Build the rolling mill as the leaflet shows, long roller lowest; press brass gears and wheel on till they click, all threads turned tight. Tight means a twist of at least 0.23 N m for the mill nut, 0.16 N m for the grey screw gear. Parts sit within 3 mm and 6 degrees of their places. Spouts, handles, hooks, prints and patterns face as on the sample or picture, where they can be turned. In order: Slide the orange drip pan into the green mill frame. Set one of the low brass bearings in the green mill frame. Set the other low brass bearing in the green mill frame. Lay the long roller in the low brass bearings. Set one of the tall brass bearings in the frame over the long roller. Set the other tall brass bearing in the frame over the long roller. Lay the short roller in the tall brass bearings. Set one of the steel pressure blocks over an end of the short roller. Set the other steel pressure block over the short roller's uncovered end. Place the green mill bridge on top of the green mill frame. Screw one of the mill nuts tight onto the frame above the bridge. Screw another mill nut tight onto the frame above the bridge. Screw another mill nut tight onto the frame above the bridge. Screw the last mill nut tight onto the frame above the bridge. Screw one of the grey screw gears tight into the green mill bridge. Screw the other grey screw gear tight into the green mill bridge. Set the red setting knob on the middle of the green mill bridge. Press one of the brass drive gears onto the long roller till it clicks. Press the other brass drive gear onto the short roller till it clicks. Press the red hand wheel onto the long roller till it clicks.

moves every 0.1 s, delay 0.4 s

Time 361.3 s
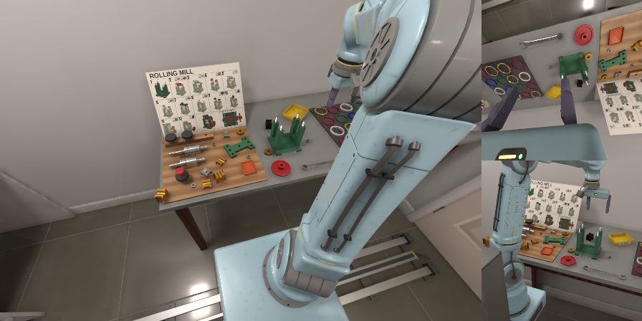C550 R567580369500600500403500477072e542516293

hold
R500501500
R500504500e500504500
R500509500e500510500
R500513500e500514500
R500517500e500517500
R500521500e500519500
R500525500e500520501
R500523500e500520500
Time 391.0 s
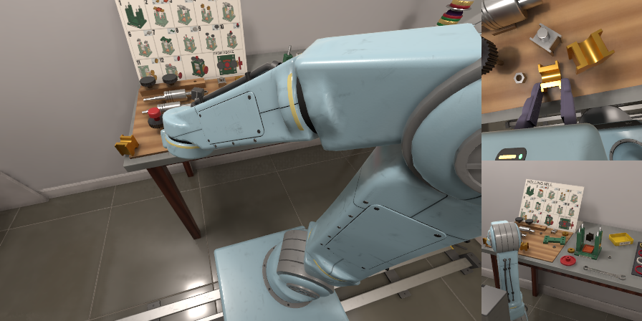C550 R470589346486571569598500520029e538514273

R500472501499505506500
R500467504498512513500
R499466507496520519500
R498469508494525523500
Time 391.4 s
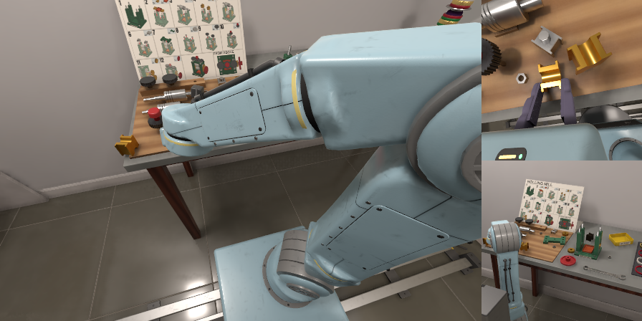C550 R470587346486571569598500520029e539514272

R498473507494526525500
R499474508495527526500
R501476508495526526500
R503477509494526526500e503500502
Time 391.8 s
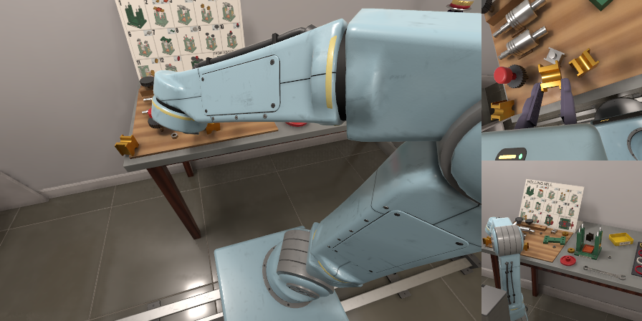C550 R470573348486571569598519501029e544514271

R506477510494526526500
R508478512495527526500
R510481512495527525500
R512483512494526525500
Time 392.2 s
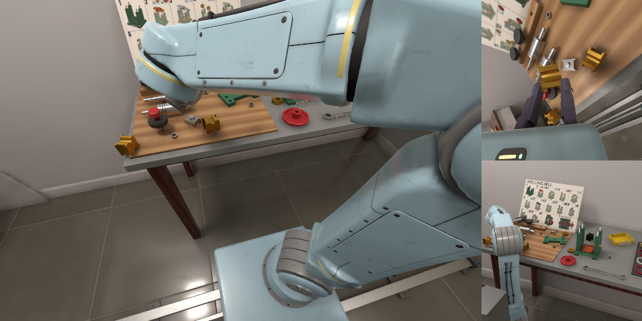C550 R469562351485571569576552462029e544514270

R515483513494526526500
R517484514494527526500
R517486514494526525500
R517488514494527526500
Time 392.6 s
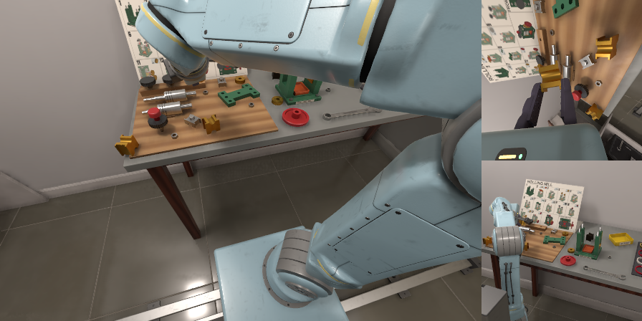C550 R473552356485571569529569434029e544514270

R518489513495527526500
R519489513495527525500
R520489513494526525500
R519491514494526526500
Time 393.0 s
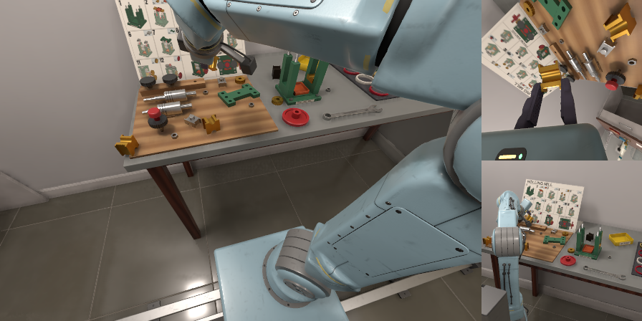C550 R480546362485572568473563427029e545514269

R519491514494526526500
R519492513494526525500
R521492513494527525500
R521492514494527526500
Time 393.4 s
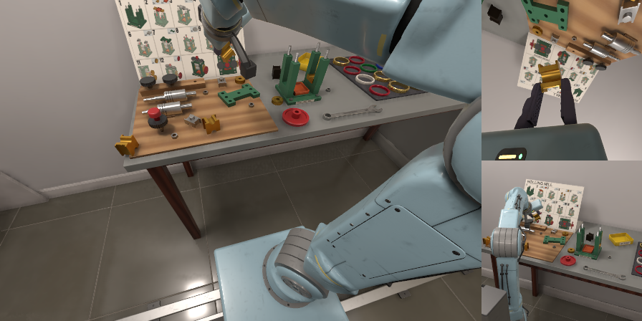C550 R488541368485571568425537445029e545514268

R520492514494526526500
R520493513494526525500
R520494513494526525500
R521494514494526526500
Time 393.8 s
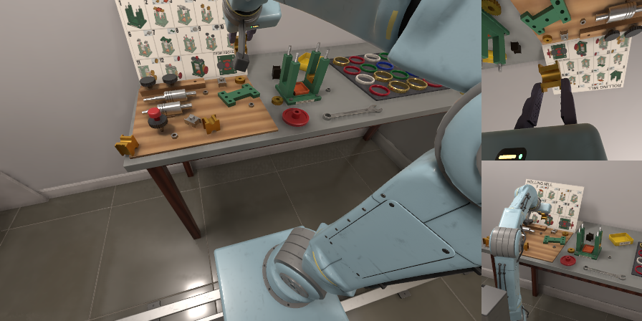C550 R497537374485571569402499480029e545514268

R521494514494526526500
R521495513493527526500
R522496513493527526500
R522496513494526525500
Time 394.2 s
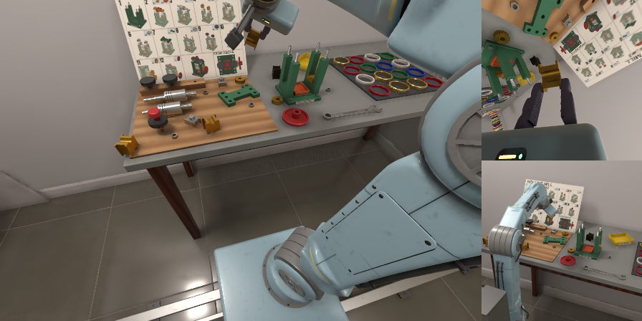C550 R506534380484571569411460521029e543514270

R522496513494526525500
R522497513494526526500
R522498513494526526500
R522499513494527525500
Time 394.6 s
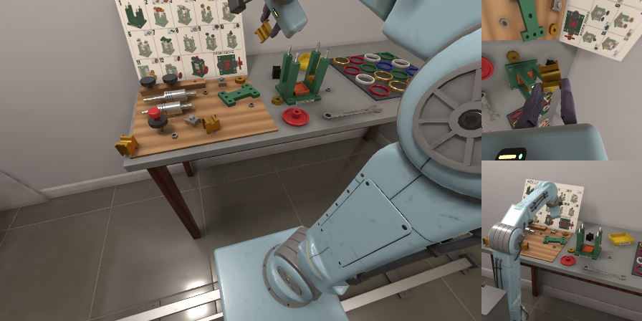C550 R516532386484571568449435556029e540514272

R522500512494527525500
R521502512494526526500
R522503512494526526500
R521508512493526526500
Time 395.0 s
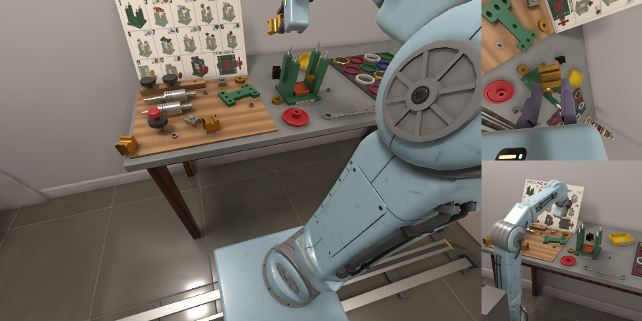C550 R525531391483571568502431572029e538514277

R520512510493526526500
R518517509494527526500
R515522507494526524500
R511529505495522521500
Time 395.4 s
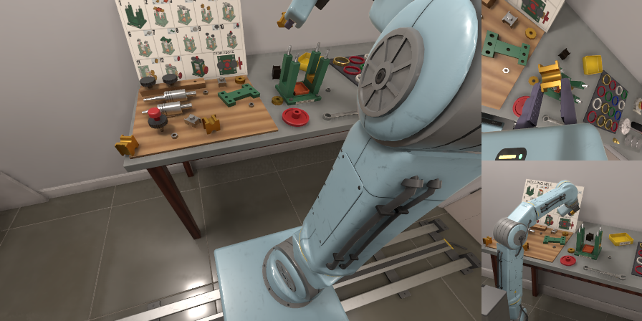C550 R535532397484571568556449566029e536514282

R506530502496516515500
R503524500498509509500
R501517500499504504500
R501508499
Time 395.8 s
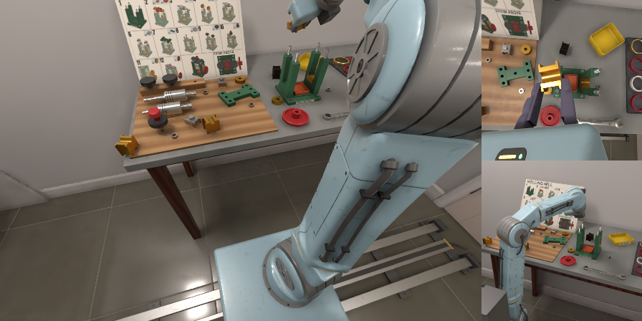C550 R543539401484571568591484538029e535515286

hold
hold
hold
R499503500
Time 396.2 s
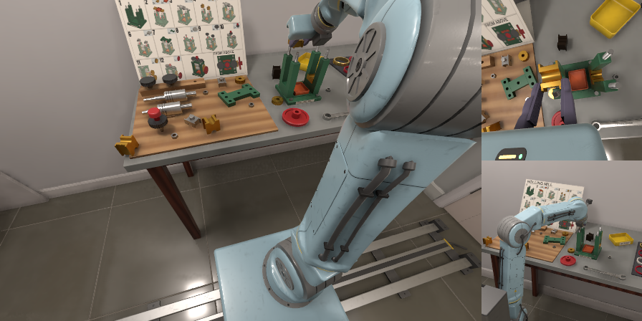C550 R545550401484571568597500523029e535515286

R498507500
R498511499
R499513499
R500512500
R500509500
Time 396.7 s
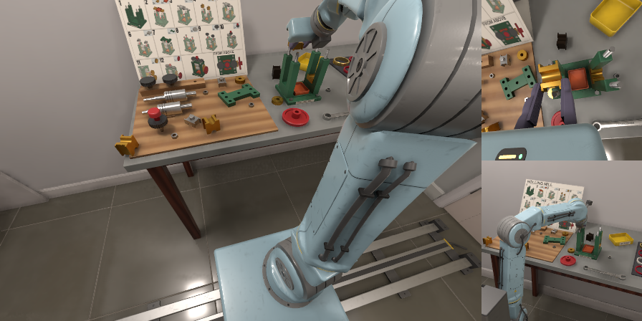C550 R545551401484571568597500523029e535515286

R500507500
R500506500
R500509500
R500513499
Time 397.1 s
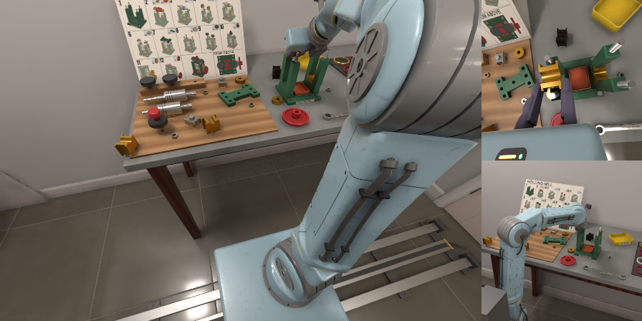C550 R544556401484571568597500523029e535515286

R500516500
R500518500
R500519500
R499520500
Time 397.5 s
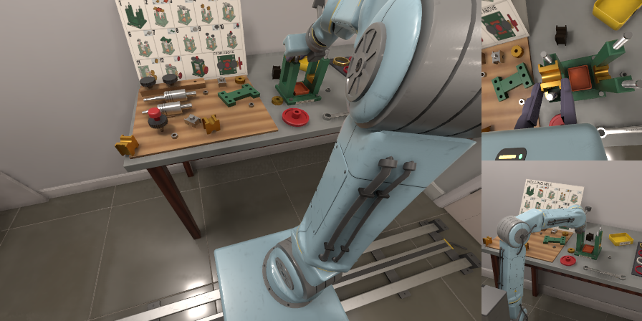C550 R544560401484571568597500523029e535515286

R499519500
R500518500e495501506
R500516500
R499512500
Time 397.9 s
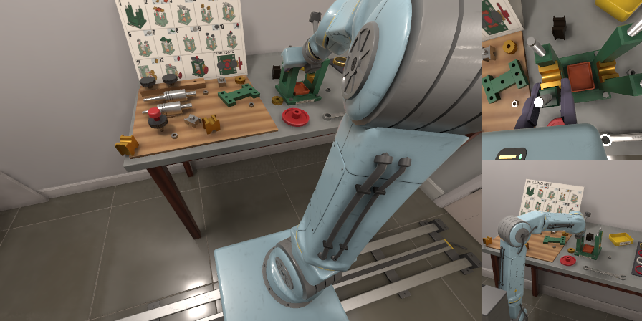C550 R544568401484571568597500523029e535515288

R500508500
R500507500
R500505500
R500504500
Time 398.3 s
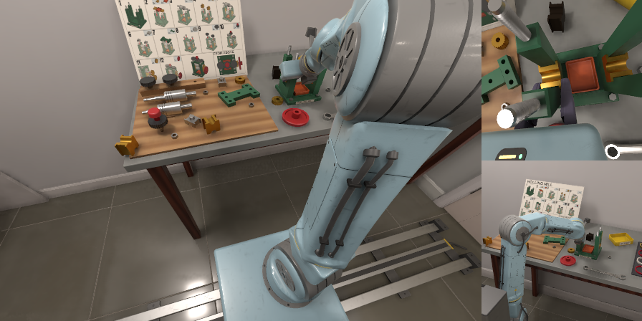C550 R544576401484571568597500523029e533515290

hold
hold
R500501500500501500510
R500501500500501500507
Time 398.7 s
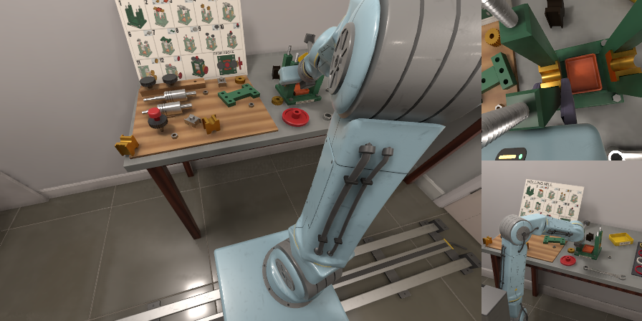C550 R544579401484571568597500523029e533515291

hold
hold
hold
R501497500
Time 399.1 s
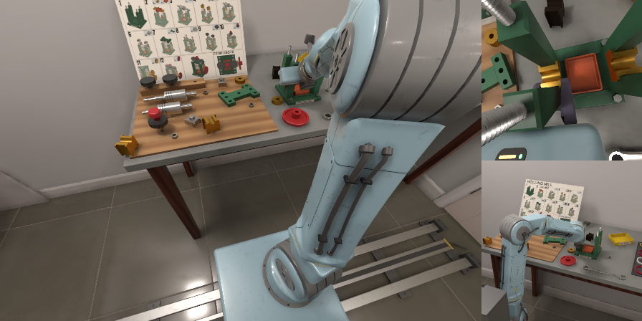C550 R544579401484571569597500522030e533515291

R501493500
R501483500
R501474500
R501466500
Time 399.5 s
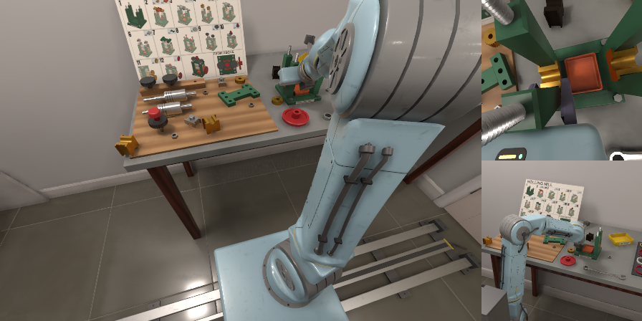C550 R544580401484571569598500522036e533515291

R500462500
R500462500
R500465500
R500473500
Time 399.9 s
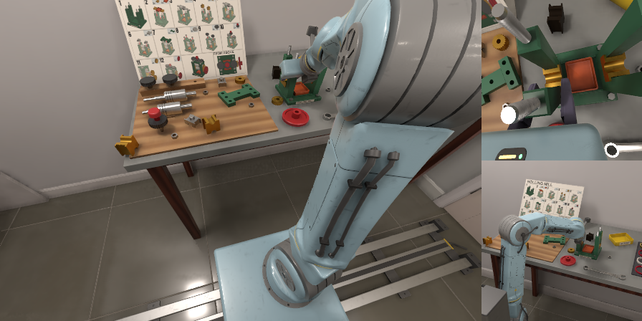C550 R545573401484571569598500522036e534515289

R500481501
R500491501
hold
hold
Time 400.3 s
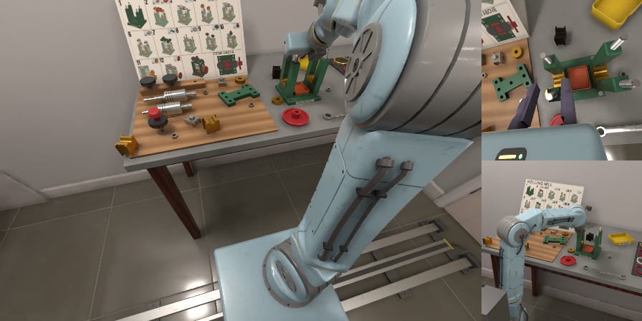C550 R545556401484571568598500522036e535515286

hold
R500499500
R500495500e499495501
R500489500e499489501
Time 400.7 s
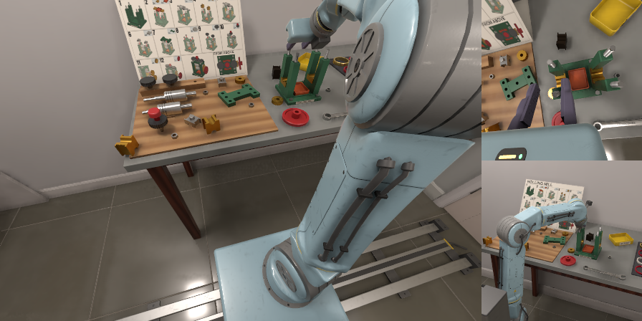C550 R545551401484571568598500522036e535515286

R499483500e500483500
R500479500e501480500
R501474500e500479500
R500475500e500480501
R499479500e500480500
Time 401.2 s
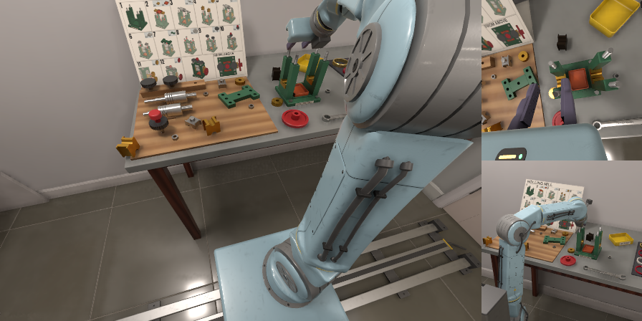C550 R545551401484571568597500522036e535515286

R500482500e500480500
R500480500e500479500
R500479500e500479501
R500480500e500480500
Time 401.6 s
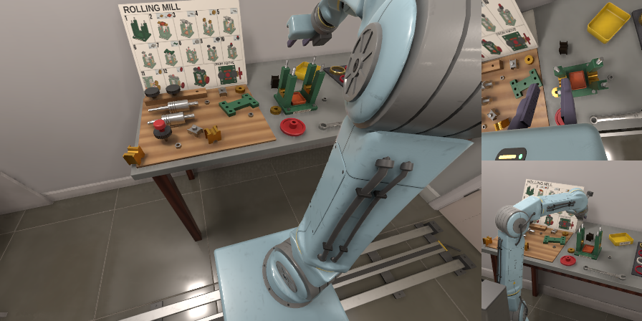C550 R545549401484571569598500522036e535515286

R500481500e500480500
R500481500e500480500
R500480500e500480500
R500479500e500480500
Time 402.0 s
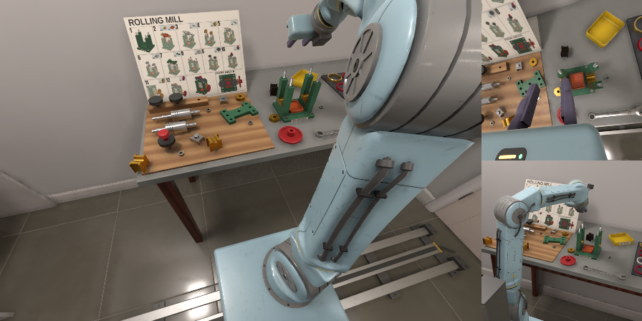C550 R545549401484571568598500522036e535515286

R500481500e500480500
R500480500e500479500
R500479500e500479500
R500480500e500480500
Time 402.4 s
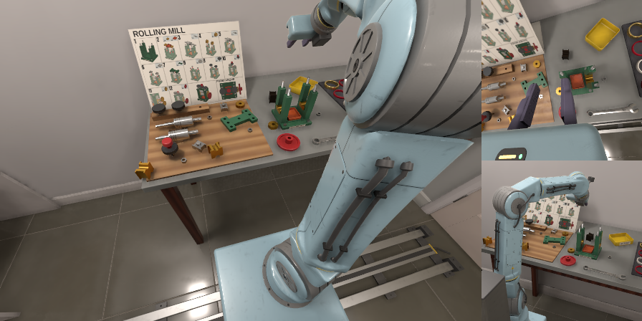C550 R545549401484571568598500522036e535515286

R500484500e500480500
R500490500e500483500
R500495500
hold
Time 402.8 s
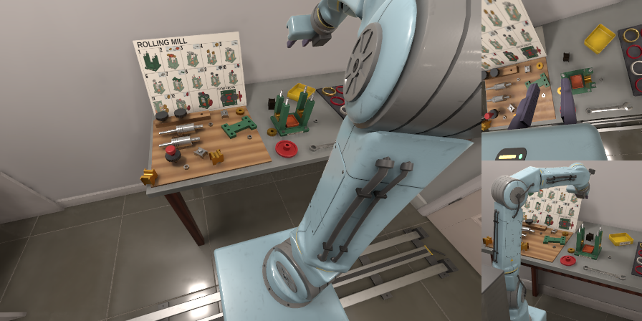C550 R545550401484571568598500522036e535515286

hold
hold
hold
R495496500
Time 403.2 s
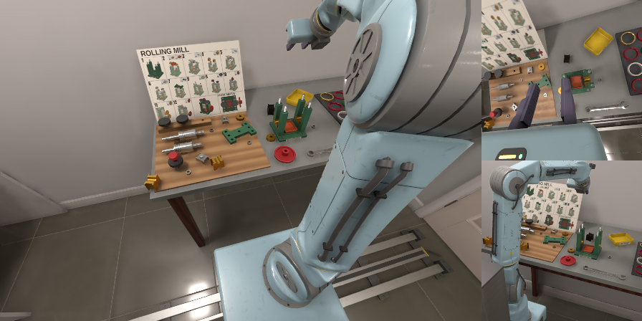C550 R545551401484571569598500522036e535515286

R488494500499499499515
R475497500498496497500
R463503501498493493500
R453510501496489489500
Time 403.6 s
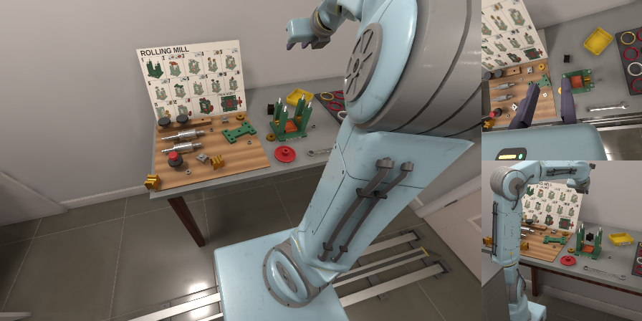C550 R545551401484571568598500522036e535515286

R448517500494485485500
R446523499492482483500
R447525499492481484500
R448528499492480485500
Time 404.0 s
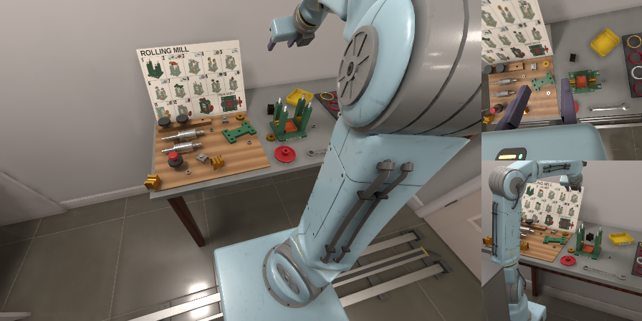C550 R532551401484574565595494530051e533515286

R448530498491479485500
R449532498491479486500
R451534498491478487500
R453534497491478489500
